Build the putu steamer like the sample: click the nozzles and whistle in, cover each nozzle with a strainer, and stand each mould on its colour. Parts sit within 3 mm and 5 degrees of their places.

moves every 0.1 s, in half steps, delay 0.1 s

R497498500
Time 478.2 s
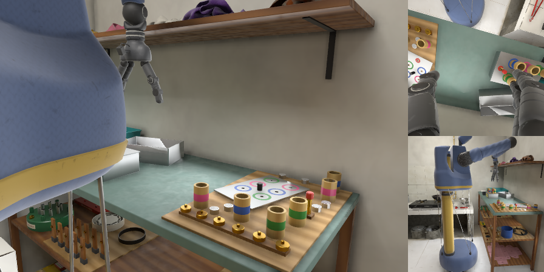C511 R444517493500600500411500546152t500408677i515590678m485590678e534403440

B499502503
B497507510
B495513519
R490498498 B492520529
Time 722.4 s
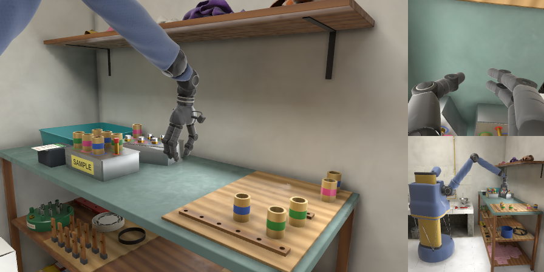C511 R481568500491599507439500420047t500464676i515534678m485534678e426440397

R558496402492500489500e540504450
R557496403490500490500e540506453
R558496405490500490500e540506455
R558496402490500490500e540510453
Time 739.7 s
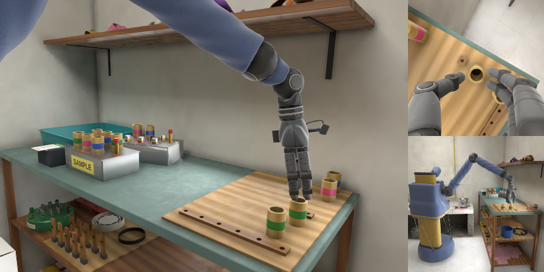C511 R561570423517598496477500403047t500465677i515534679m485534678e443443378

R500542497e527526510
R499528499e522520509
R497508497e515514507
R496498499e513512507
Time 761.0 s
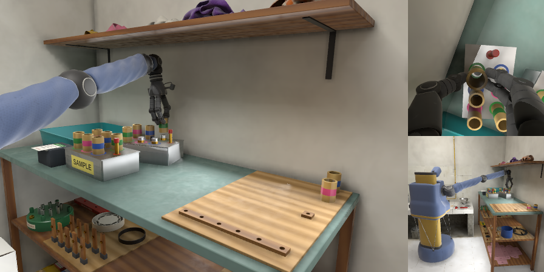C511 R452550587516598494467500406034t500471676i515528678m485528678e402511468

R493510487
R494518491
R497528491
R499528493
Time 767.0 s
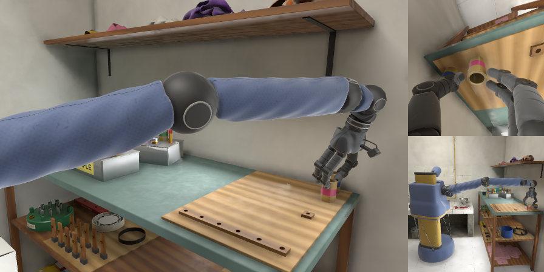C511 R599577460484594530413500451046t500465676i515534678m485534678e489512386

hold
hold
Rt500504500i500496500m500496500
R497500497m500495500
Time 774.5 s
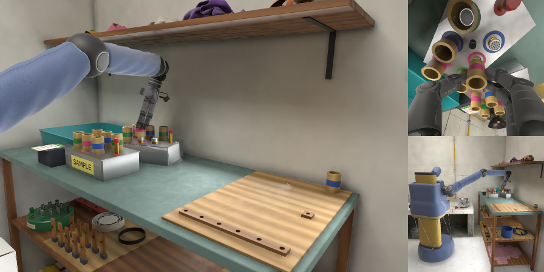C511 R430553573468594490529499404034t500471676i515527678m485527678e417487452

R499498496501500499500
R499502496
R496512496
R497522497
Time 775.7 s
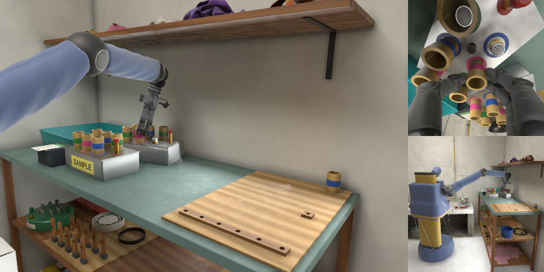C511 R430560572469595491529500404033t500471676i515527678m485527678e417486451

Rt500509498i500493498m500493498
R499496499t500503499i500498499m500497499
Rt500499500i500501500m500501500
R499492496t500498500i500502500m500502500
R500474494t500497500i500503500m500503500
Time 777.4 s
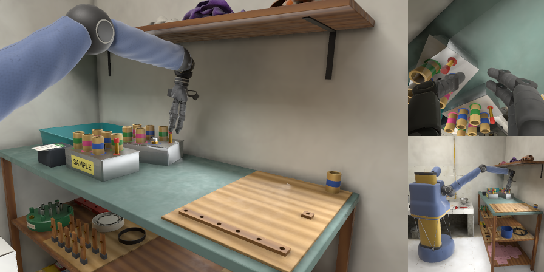C511 R471553551483598495526500404046t500465676i515534678m485534678e426472436

R597504445503502489500
R598508444502502487500
R596506446502502487500
R596506446502502487500
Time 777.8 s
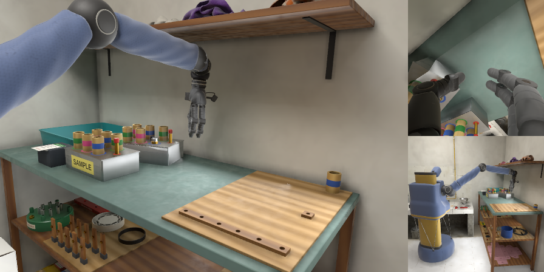C511 R492555540490599498525500403046t500465676i515534678m485534678e430469432

R597506445503502486500
R598506444503502486500
R597506445502500487500
R598508446503500489500
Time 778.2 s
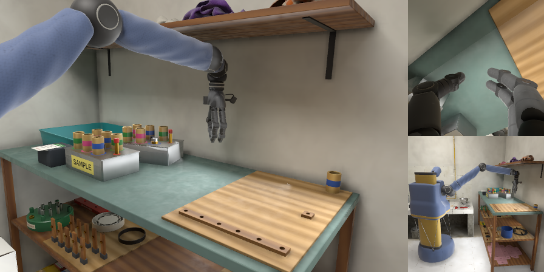C511 R513557529499600500524500403046t500465676i515534678m485534678e433469428

R598508446503502489500
R597506445502502487500
R596506444502502487500
R597506445503502486500
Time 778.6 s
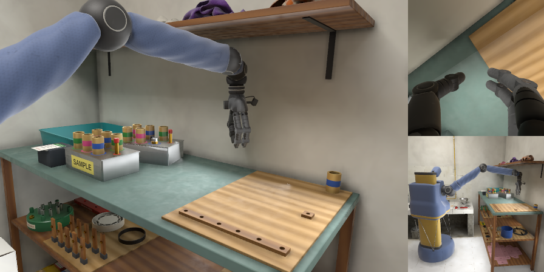C511 R535559518506600502523500403046t500465676i515534678m485534678e440472426

R598506446503502486500
R597508445502502487500
R597510445503502489500
R596508446503502489500
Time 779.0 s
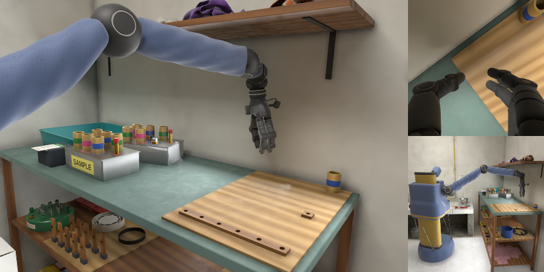C511 R556562506514599503522500402046t500465676i515534678m485534678e447476423

R596506446502502487500
R597506445502502487500
R597506448503502486500
R598508446503502486500
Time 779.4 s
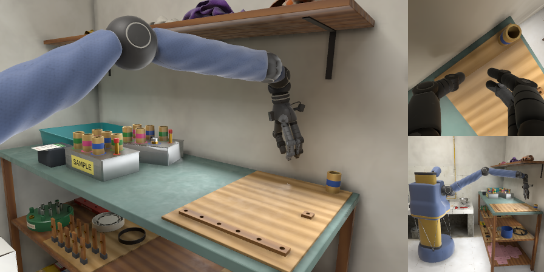C511 R577564495521598505521500402046t500465676i515534678m485534678e457483418

R596508446502502487500
R591508448502502487500
R584508452503502489500
R566504461502500490500
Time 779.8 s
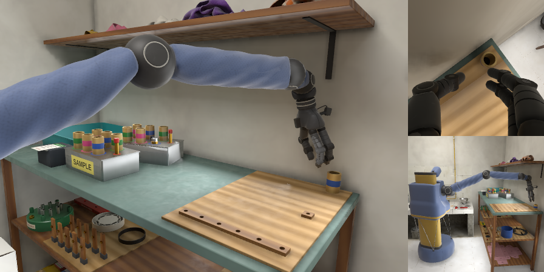C511 R598566485529595506519500402046t500465676i515534678m485534678e468494413

R543500475502500493500
R517496489
hold
hold
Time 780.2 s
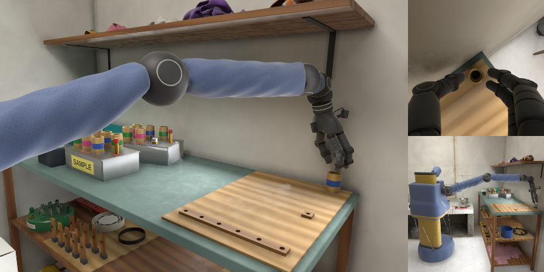C511 R609567480533594507519501402046t500465676i515534678m485534678e474502409

R497514497
R497534500
R497550500
R497548497
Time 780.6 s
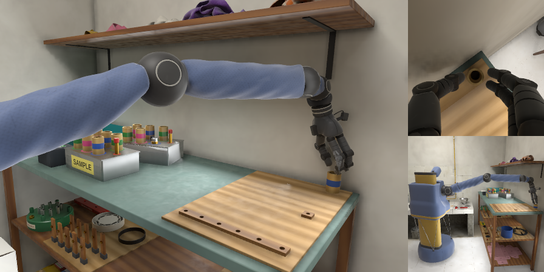C511 R609571480533594507519501402046t500465676i515534678m485534678e474502410

R497532497
R497512497
hold
hold
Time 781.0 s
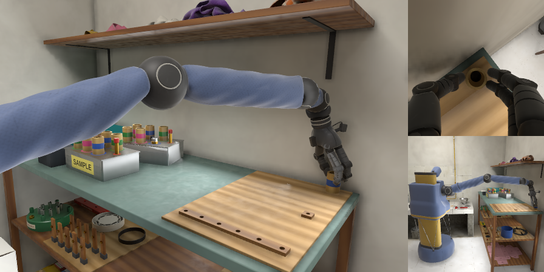C511 R609579480534594507519500402046t500465676i515534678m485534678e473504412

Rt500504500i500496500m500496500
R497498497m500495500
Rt500504500i500496500m500495500
Rt500504500i500496500m500495500
Rt500504500i500496500m500495500
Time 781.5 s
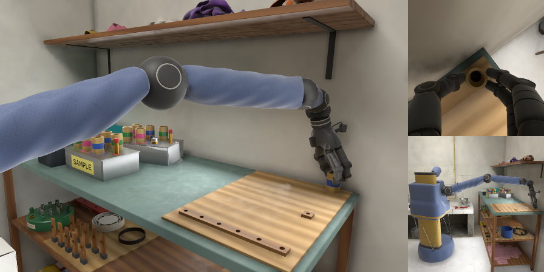C511 R609579480534594507519501402039t500468676i515530678m485530678e473504412

Rt500499500i500496500m500499500
Rt500502499i500499500m500498499
Rt500507498i500496499m500495498
Rt500513497i500494498m500492498
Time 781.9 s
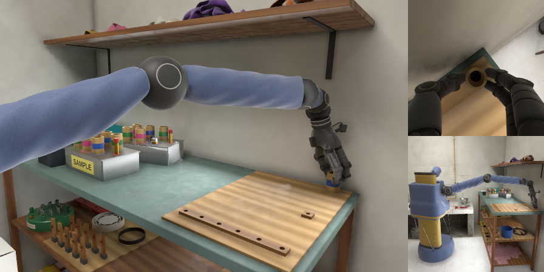C511 R609579480534594507519501402037t500469676i515528678m485528678e473504412

Rt500513497i500493498m500491498
Ri500492498m500490498
Ri500491498
hold
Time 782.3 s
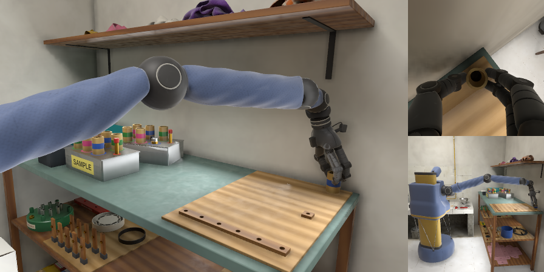C511 R609579480534594507519501402034t500471676i515528678m485528678e473504412

Rm500490497
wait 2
R496490496
R493480498
R473466512500506500500
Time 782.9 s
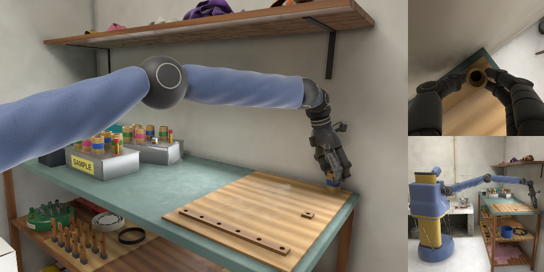C511 R609579480533594507519501402034t500471676i515527678m485527678e473504412

R449460530500510500500
R424460548499514499500
R410468557500516500500
R406474561500518500500
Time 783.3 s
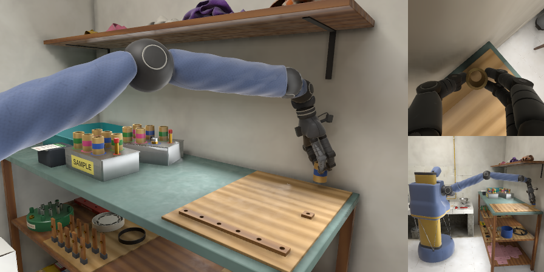C511 R597571488535594504511500401034t500471676i515527678m485527678e465494417

R407476559500518500500
R407476559501518501500
R404474559501518501500
R406474558500518503500
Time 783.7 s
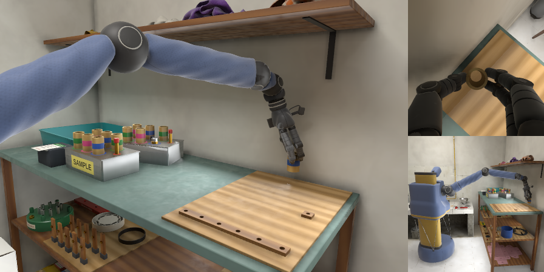C511 R578567501535594500498501400034t500471676i515527678m485527678e449484427

R404474559499518501500
R404474559500518500500
R404474556501516501500
R403474555501518501500
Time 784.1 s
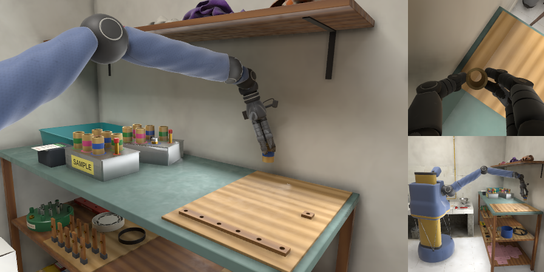C511 R558562514535594495484500401034t500471676i515527678m485527678e435478435

R406474555500518503500
R403474558500518503500
R404476554500518500500
R402474554500518500500
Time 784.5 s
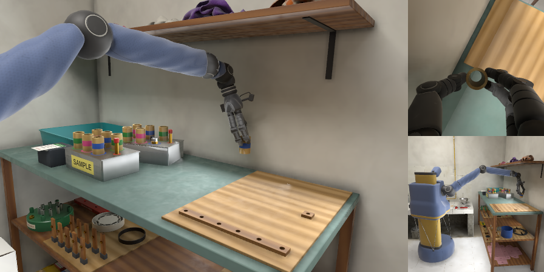C511 R537558526533594491471501404034t500471676i515527678m485527678e423475441

R403472552500518500500
R406474552501518501500
R404474551501516501500
R403476549500516503500
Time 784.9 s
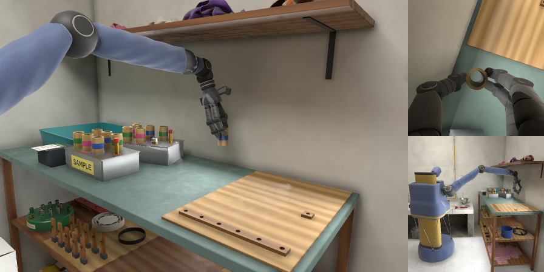C511 R517553538532594486459501409034t500471676i515527678m485527678e412474446

R400474549499518501500
R400474549500518500500
R399476548500518500500
R397474544501518501500
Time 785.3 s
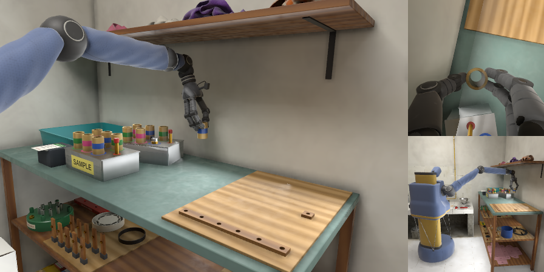C511 R498549548531594483449501414034t500471676i515527678m485527678e402477452

R400474541501518501500
R398474541501518501500
R398478538499518501500
R415486527499514501500
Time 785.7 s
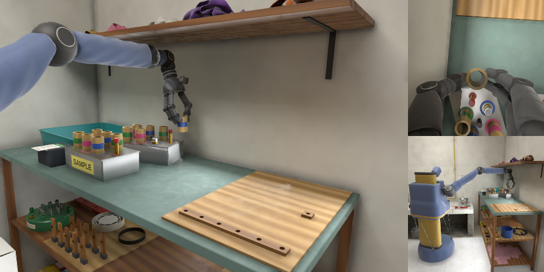C511 R474543559528594479437501423034t500471676i515527678m485527678e394480457

R432492519501512501500
R440492513501510501500
R445498512499510501500e507526510
R448512509499508501500e517516506
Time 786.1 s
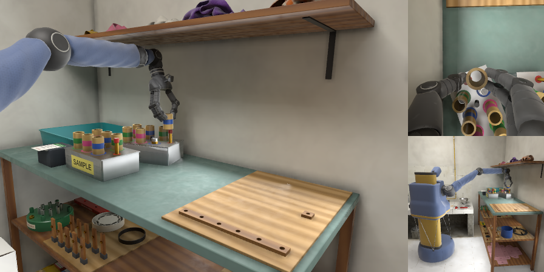C511 R459542564526594476430501429034t500471676i515527678m485527678e387483460

R453522503501508501500e518514505
R452524505501508501500e515522507
R456522504501506501500e514526512
R463522502501506501500e514524512
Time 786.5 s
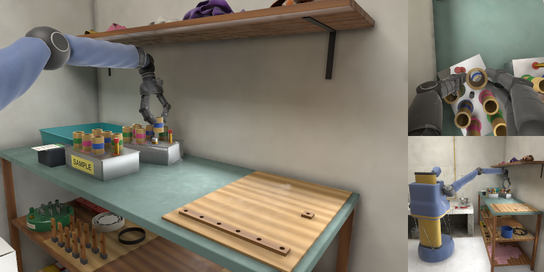C511 R449547566525593474426501433034t500471676i515527678m485527678e387482459

R476518498
hold
R497498494500500503500
R499496496
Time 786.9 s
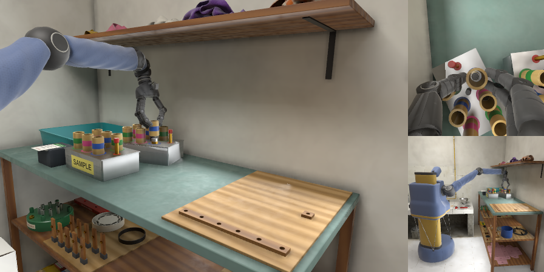C511 R445550566524594474424501434034t500471676i515527678m485527678e387482460

hold
R500498497503500509500
R504500499505500517500
R507502499505500517500
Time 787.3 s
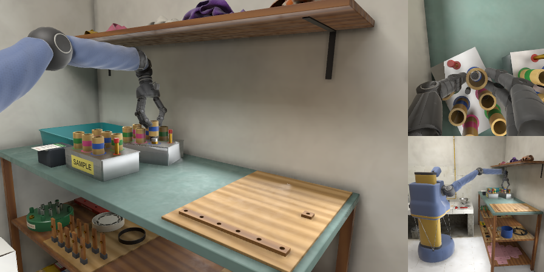C511 R445551567519595475424498435034t500471676i515527678m485527678e389483459

R503506497
R497504497500500503500
hold
hold
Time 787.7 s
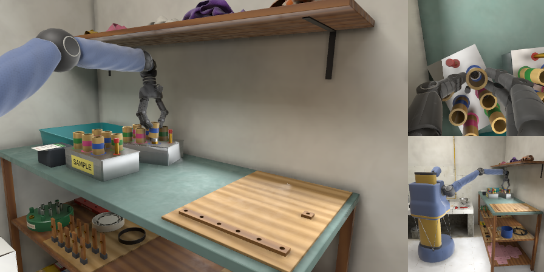C511 R445552567514596476425494434034t500471676i515527678m485527678e395483459

hold
hold
R497500497500500497500
R497506497499500496500
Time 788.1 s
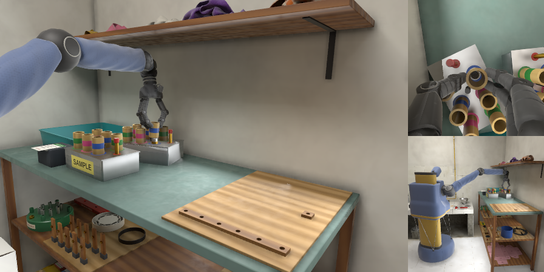C511 R446552567514596476425494434034t500471676i515527678m485527678e395484459

R497516497
R499524496
R499522496501500499500
R499518496
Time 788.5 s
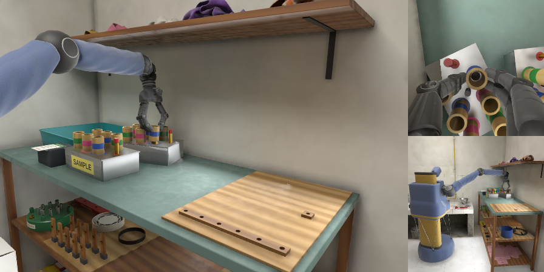C511 R446557567515596475425495435034t500471676i515527678m485527678e394485459

R499516496
R501516496
R500504497
hold
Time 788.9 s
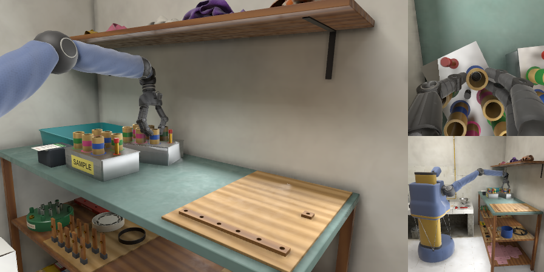C511 R446560567516596476424496435033t500471676i515527678m485527678e392485460

R499498496
hold
Rt500508498i500493498m500493498
R499496496t500503499i500498499m500498499
Rt500499500i500501500m500501500
Rt500498500i500502500m500502500
R499492496t500497500i500503500m500503500
R499484496t500496500i500504500m500504500
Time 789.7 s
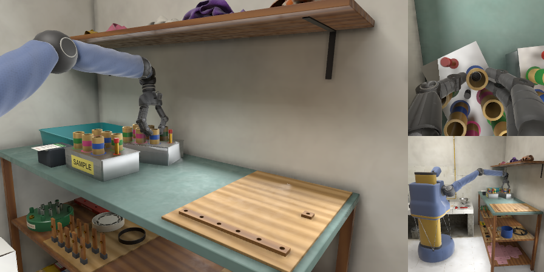C511 R446560567516596476424496435037t500470676i515529678m485529678e392485460

R499474496t500494500i500506500m500506500
R497464494
R499456496
R510456496503498503500
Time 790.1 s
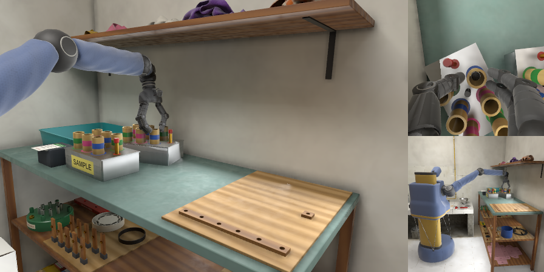C511 R446556567516596476425496435048t500464676i515534678m485534678e393484459

R526466495506494506500
R552480491513488510500
R575492488518482513500t500496500i500504500m500504500
R592504486520480517500t500495500i500505500m500505500
